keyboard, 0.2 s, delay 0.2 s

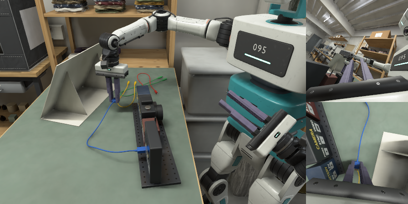R -170 483 849, 0 100 0, -97 0 26, 19. L 214 306 539, -70 -39 60, 70 -56 45, 26. Base. Camera 549, 0 51 86, 100 -1 0

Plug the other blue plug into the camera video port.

R> d13 r3 s20 e13 x19
